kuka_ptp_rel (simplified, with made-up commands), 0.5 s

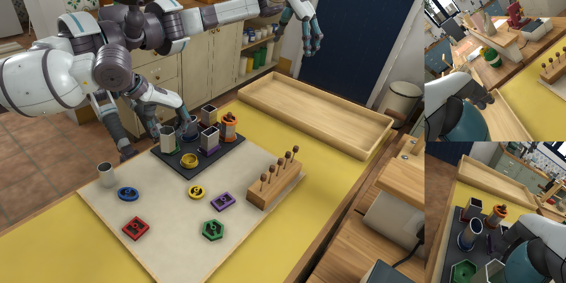R joints 134 64 -80 119 109 -67 -15, 628 -173 131, 1 -1 -100, 34 94 0, 38, tips 22 28 153, 29 87 154, 5 87 155. L joints 149 67 -76 114 86 -91 44, 673 323 295, 0 0 -100, -100 4 0, 119, tips 21 14 152, 30 -130 154, 6 -130 154. Torso joints 268. Camera 1202 -523 651, -56 52 -64, 66 75 4

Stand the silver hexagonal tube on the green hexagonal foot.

R: PTP_REL {A1 0.03, A2 0.18, A3 -0.09, A4 4.90, A5 -4.06, A6 1.81, A7 8.38}
R: GRIP(23.9)
L: PTP_REL {A1 0.01, A2 0.06, A3 0.02, A4 0.05, A5 0.02, A6 0.00, A7 0.00}
